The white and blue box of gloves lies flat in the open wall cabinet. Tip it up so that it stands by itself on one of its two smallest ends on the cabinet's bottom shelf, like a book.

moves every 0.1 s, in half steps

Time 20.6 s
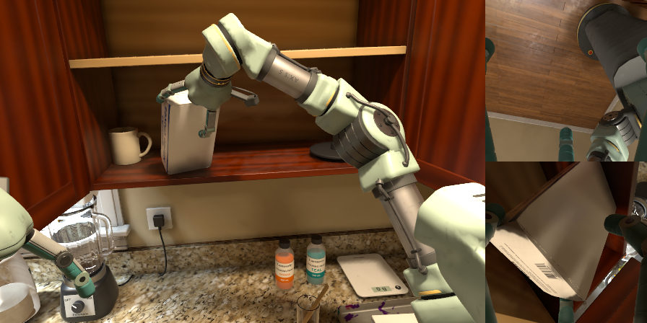C518 R473529440463556574435542436121t500427648i544525648m429541647e555535391 L440561315500600500565500576142t500582647i571459647m429459647e457531253

R467480572510500505500t502509502
R466488570510500505500t502509502
R468494568t502509502
R473500558507500504500t502509502
R478504548t502509502
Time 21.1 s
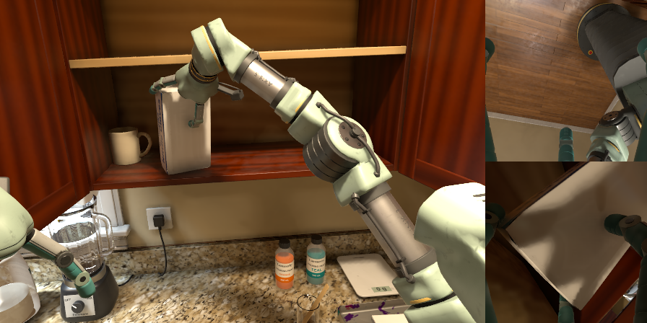C518 R467527454462552577434543438121t500427648i544525648m429541647e541540389 L440561315500600500565500576142t500582647i571459647m429459647e457531253

R487506529t502509502
Rt502509502
Rt502509502
Rt502509502m509489504
R504504499t502509502
Rt501507502m507492503
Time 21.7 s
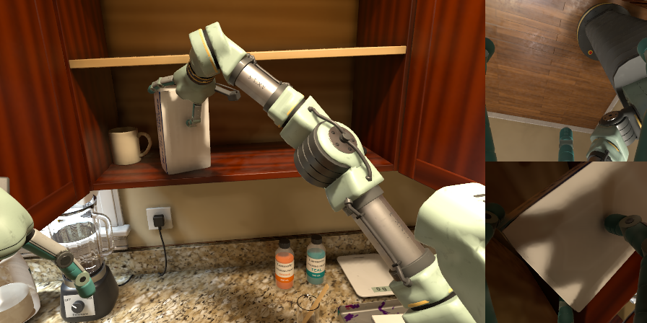C518 R465527458462550578434544439122t500427648i544525648m429541647e537542387 L440561315500600500565500576142t500582647i571459647m429459647e457531253

R502506499t500502501m502497501
Rt500499500i501500500m499500500
R504504499t500499500i502501500m498501499
Rt500498500i504502500m498501498
Rt500497500i505503500m498502498
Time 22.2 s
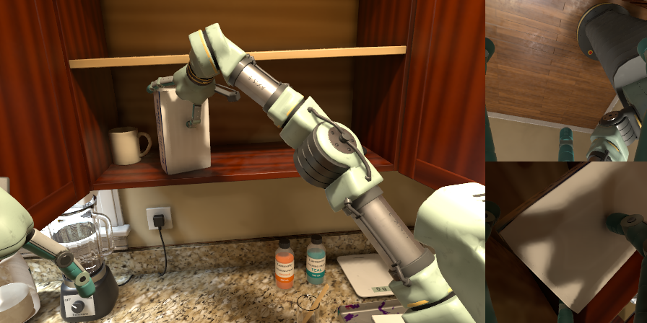C518 R464528458462550578434544439129t500422647i547526648m425542644e537542388 L440561315500600500565500576142t500582647i571459647m429459647e457531253

Rt500493498i519511499m491506492
Rt500488496i526515497m489507491
Rt500492496i521513496m494504495
Rt500498499m500500501
R507498494t500499499i506504496m501500501
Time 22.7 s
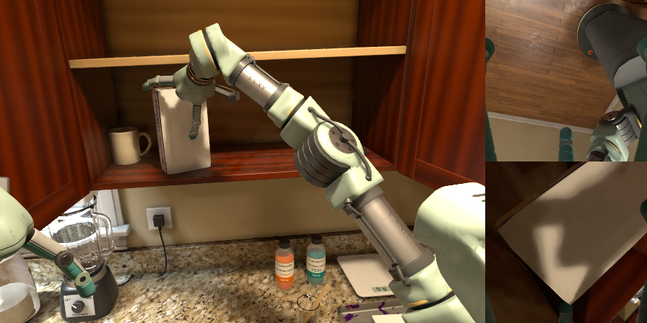C518 R464528458461550577434543439142t500412644i573542645m417548638e537542388 L440561315500600500565500576142t500582647i571459647m429459647e457531253

R511496482t500490493i512507491m493504494
R521492465t500489492i512507491m492505494
R533488447m496503496
R541484432m502499501
R546484416
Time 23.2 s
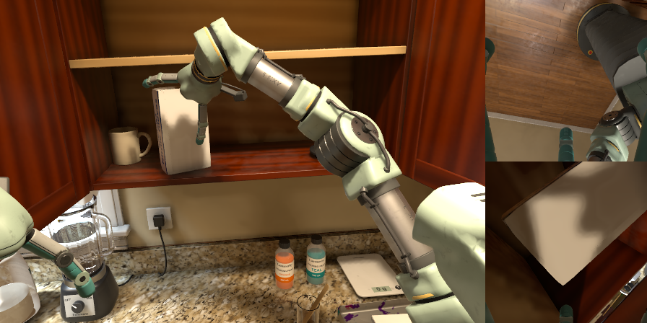C518 R469526448461550578434544439142t500401636i585549636m413551634e547538391 L440561315500600500565500576142t500582647i571459647m429459647e457531253

R551484404
R555486395
R553488397
R537492427
hold
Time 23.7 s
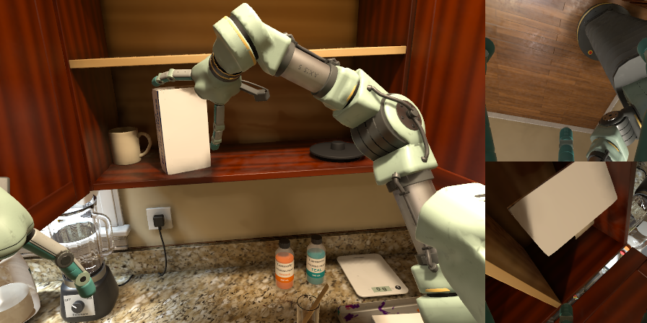C518 R479524429461549578434544439142t500401635i586549636m414550635e561531389 L440561315500600500565500576142t500582647i571459647m429459647e457531253

R506498492
hold
hold
hold
hold
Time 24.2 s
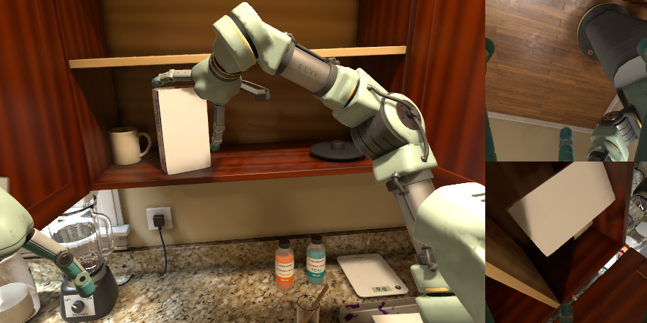C518 R479524429462550577434543439142t500401635i586549636m414550635e561531388 L440561315500600500565500576142t500582647i571459647m429459647e457531253

R507496496
R507496496
hold
hold
hold
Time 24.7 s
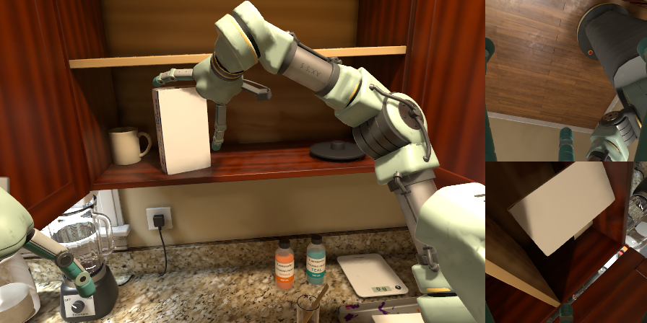C518 R479523428461550577434543439142t500401635i586549636m414550635e562531388 L440561315500600500565500576142t500582647i571459647m429459647e457531253

hold
hold
hold
hold
hold
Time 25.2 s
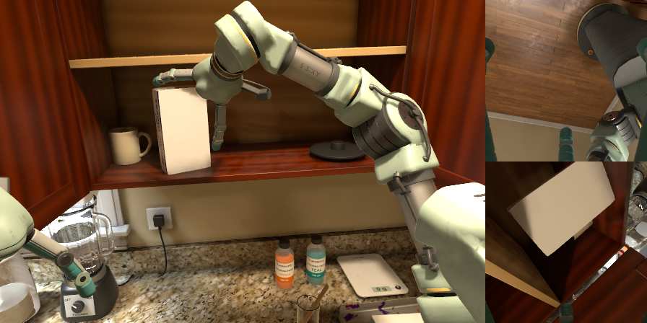C518 R479523428461550577434543439142t500401635i586549636m414550635e562531388 L440561315500600500565500576142t500582647i571459647m429459647e457531253

done
